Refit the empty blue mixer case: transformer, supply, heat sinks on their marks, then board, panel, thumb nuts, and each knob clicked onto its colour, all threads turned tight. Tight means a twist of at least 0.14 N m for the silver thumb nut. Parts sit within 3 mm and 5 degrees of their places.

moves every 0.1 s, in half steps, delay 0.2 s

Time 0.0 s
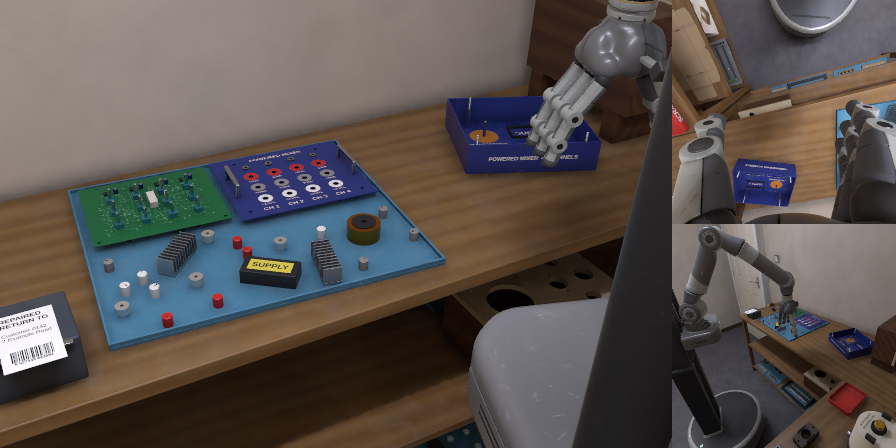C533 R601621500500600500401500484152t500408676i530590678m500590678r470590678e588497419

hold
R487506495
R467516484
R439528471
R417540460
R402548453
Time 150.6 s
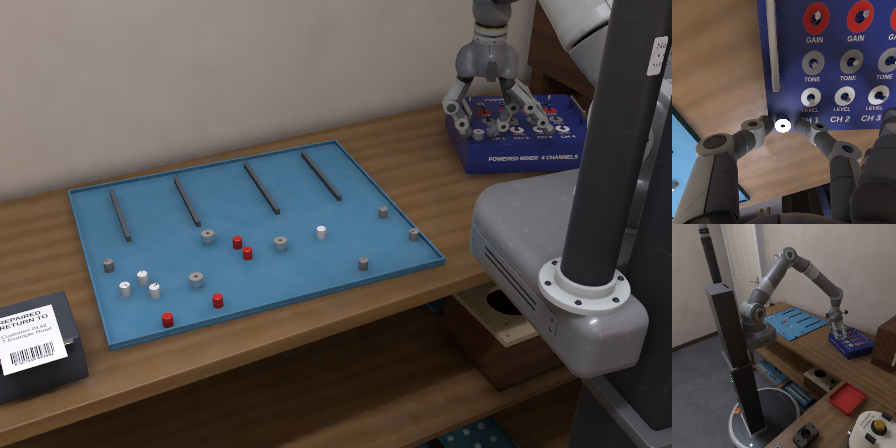C533 R575661589501600500600499498027t500474676i530624657m500524678r470624657e554531514

R500500500t500501500m500495500
Rm500498500
Rt500512495i500497502m500483493r500497502
Rt500524490i500493506m500467483r500493506
Rt500532484i500492506m500456473r500492506
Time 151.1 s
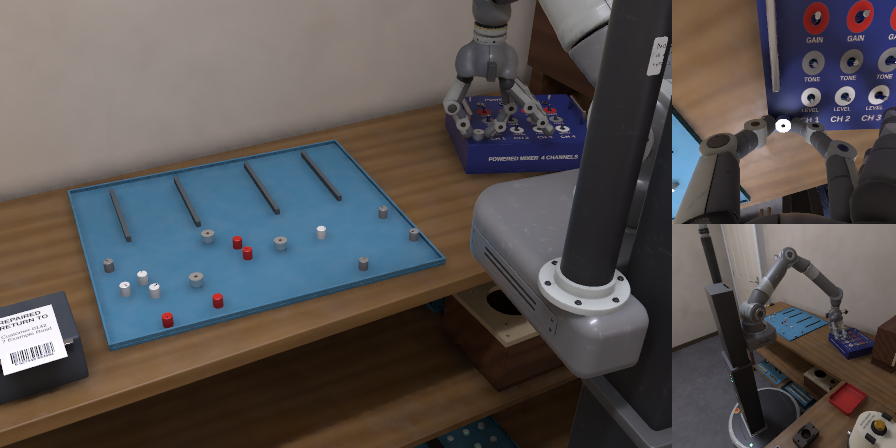C533 R575661589501600500600499497018t500477676i530624657m500519678r470624657e554531514

R500498500500508500500i500492506r500492506
R500498500500526500500t500531484i500492506r500492506
R500498500500538500500i500492505r500492505e479512497
R500498500500542500500t500530485i500492505r500492505
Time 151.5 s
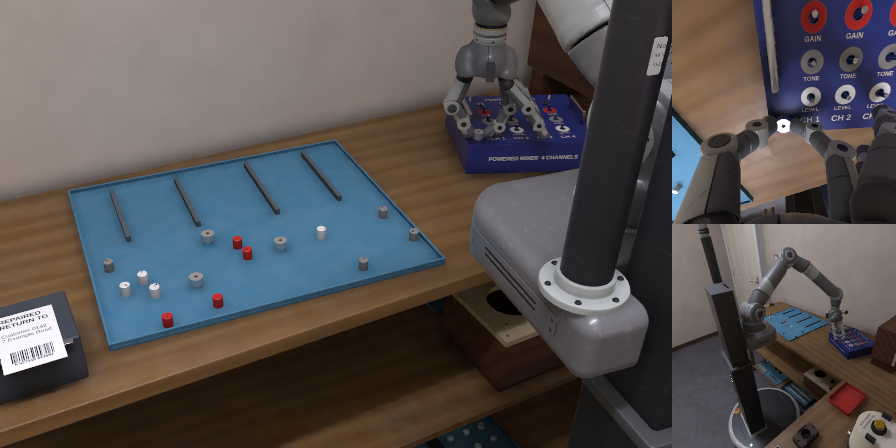C533 R575661589501600500600499492014t500480675i530615665m500517677r470615664e554531514

R502498499501542502500i500492505r500492505
R502498499501542502500i500492505m500456473r500492505
R502498499500542500500i500492505r500492505
R500498500500544500500i500492504r500492504
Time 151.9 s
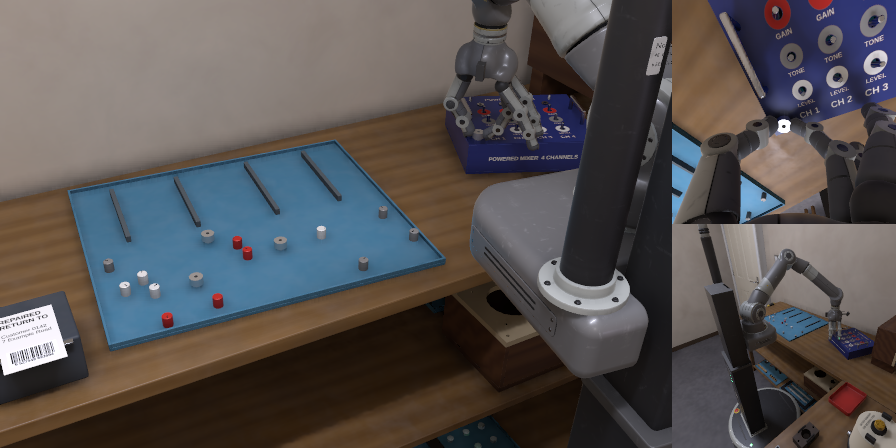C533 R575661589500600500592500461013t500480675i530605671m500517677r470605671e550533514

R500498500500538500500
R502498499500526500500
R502498499500518500500i500498501r500497501
R500500500500498500500
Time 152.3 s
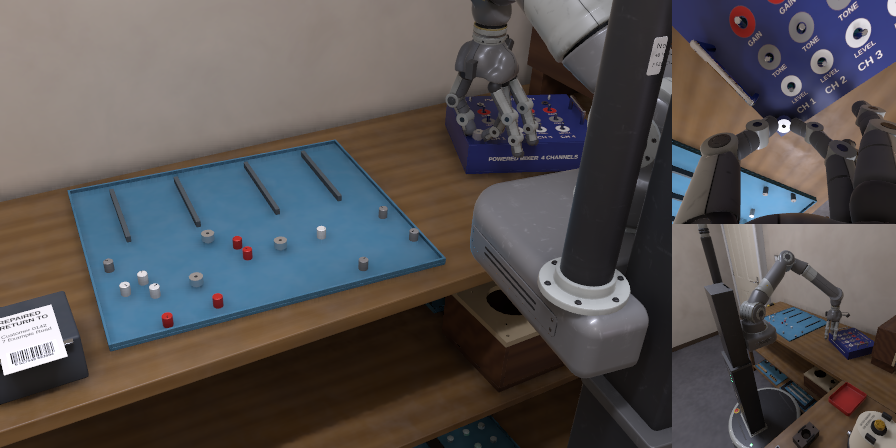C533 R575661589501600500578500437013t500480675i530597675m500517677r470597675e546536513

hold
hold
hold
hold
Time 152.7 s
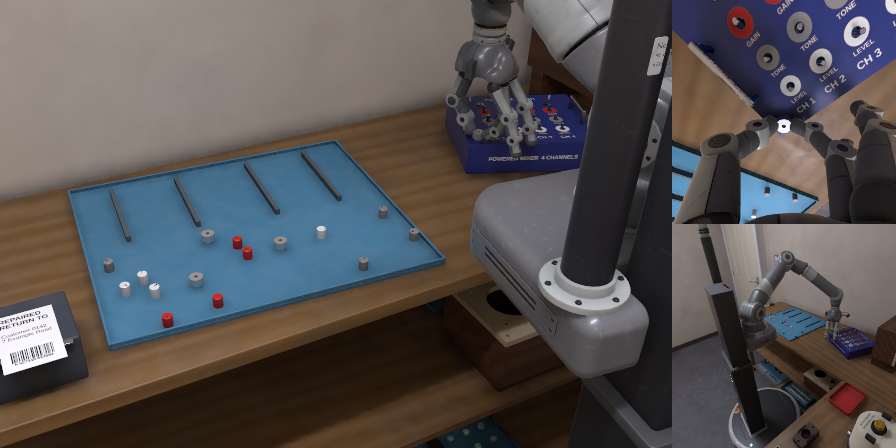C533 R575661589501600500578499437013t500480675i530595676m500517677r470594676e545536513

R500498500t500525488m500461478
Rt500511496m500482493
R500496500t500499500m500500501
Rt500498500m500501500
R500494500t500497499m500502499
R499490498t500501499m500498499
R491478494500498500500t500498500m500501500
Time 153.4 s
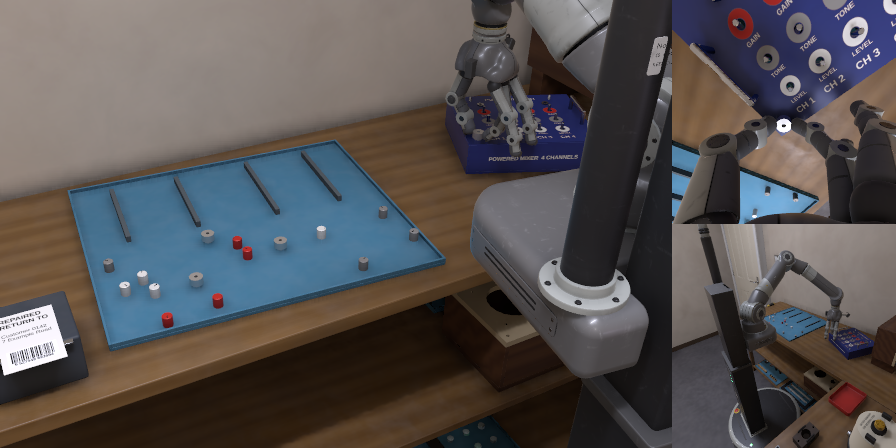C533 R575661589501600500577500437019t500478676i530595676m500520678r470594676e545536513

R477468487500490500500t500496501i500513493m500506500r500514493
R444476471500476500500i500517491m500506500r500520489
R415494454499464498500t500496501i500519488r500520488
R398506446499458498500i500516489r500515489
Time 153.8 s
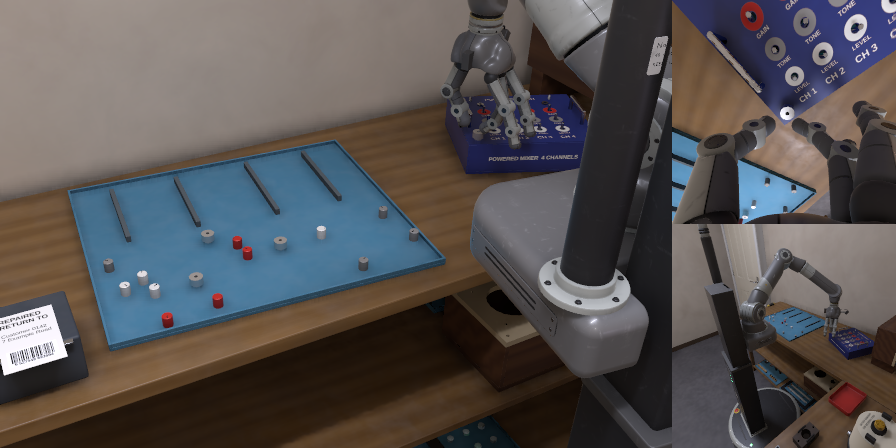C533 R571655587501600501581500441024t500476675i530602673m500523678r470602673e545533510

R391510443499456498500i500513490m500501500r500511491
R390510442499454498500r500508494
R389510440500454500500i500503497
R390508442500454500500i500503497
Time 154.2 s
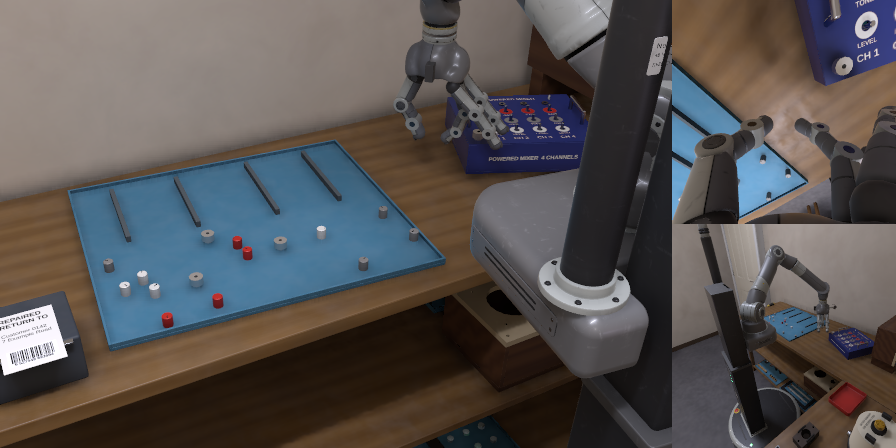C533 R548657575502600500596499470029t500473676i530622659m500525678r470621660e539528498

R393508442499454498500
R390510442497454499500
R390510442498456501500i500504496
R393510442500454500500r500500499
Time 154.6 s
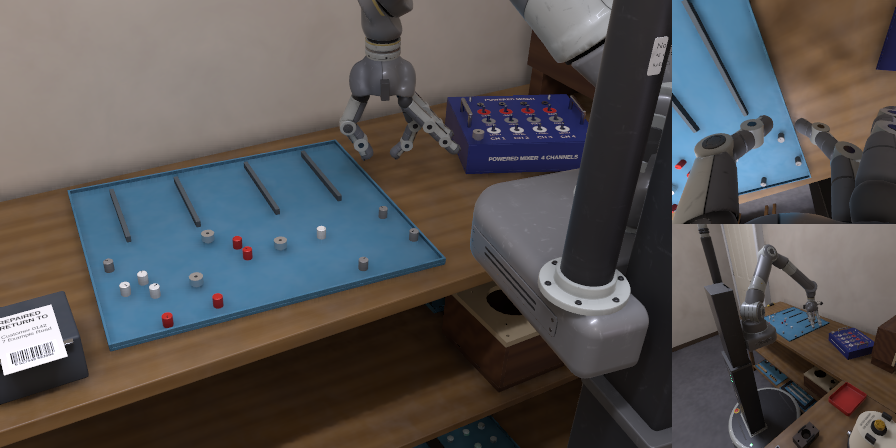C533 R523659562503600501600497506029t500473676i530622660m500525678r470624657e533526488

R392508441500454500500i500504496
R390508442500454500500i500503497r500502498
R391510443500454500500r500503497
R390510442500456500500r500503497
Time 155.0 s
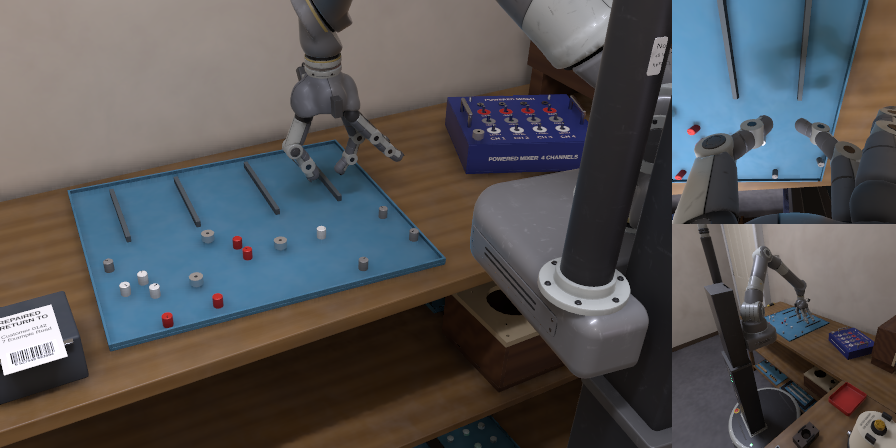C533 R499661549503600501591497541029t500473676i530622660m500525678r470621661e528527480

R392510441500456500500r500505496
R392508441500454500500i500503497
R394508444501454502500r500505496
R402508448501460502500
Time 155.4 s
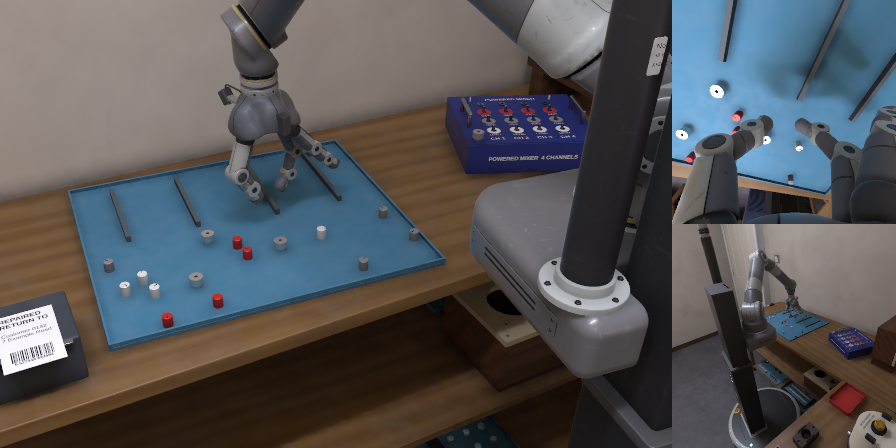C533 R474663536503600503571496570029t500473676i530621660m500525678r470621660e521532474

R416510455500466500500i500503497r500501499
R445516470500476500500
R474522486501488502500i500503497
R492516496499496503500i500503497
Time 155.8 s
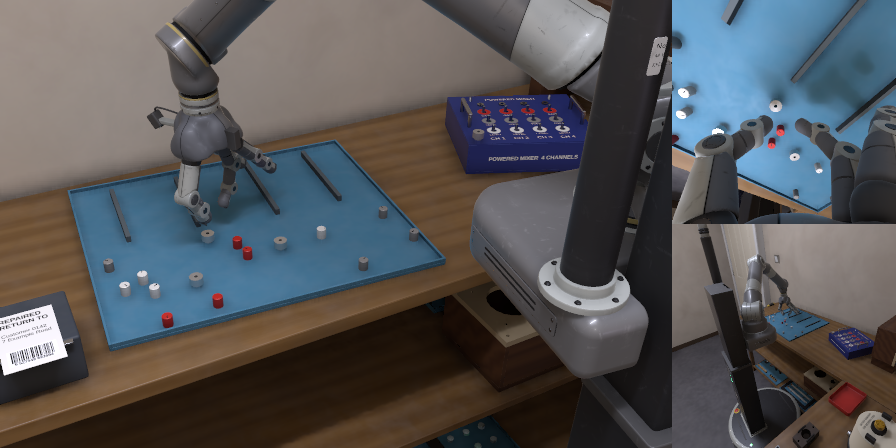C533 R454665525503600504548495588029t500473676i530619662m500525678r470625657e515540470

Ri500503497
Ri500503497
Ri500503497
Ri500504496
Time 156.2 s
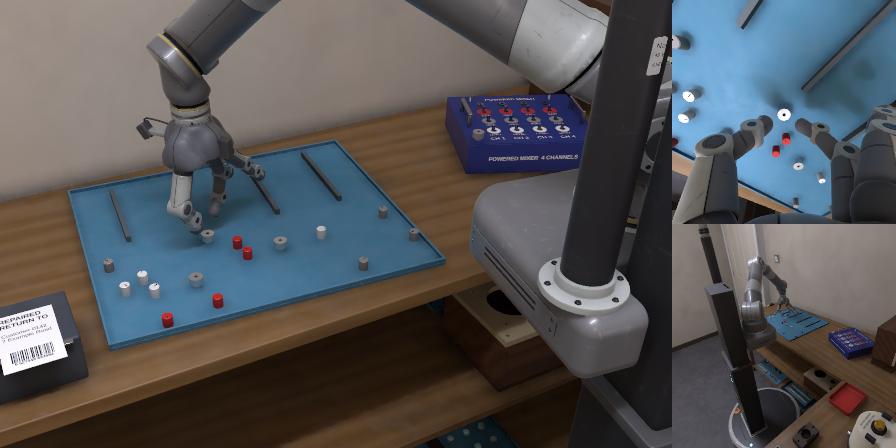C533 R452668524502600504545496589029t500473676i530617664m500525678r470625657e513542470

hold
Ri500506495
hold
R501502502
R501518502i500505496
R499534503t500501500i500507494
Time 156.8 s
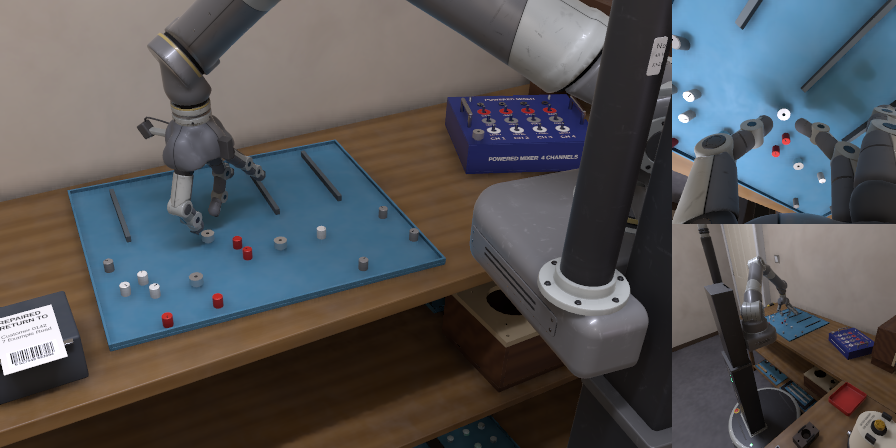C533 R452668524502600504545496589029t500473676i530618663m500525678r470625657e513542470

R501538504500498500500t500504499i500505495m500495499r500498501
R499530503t500501500i500504496m500498500r500500499
R500516500t500504499i500501499m500494499r500499501
R500504500t500499500i500502499m500501500r500502499
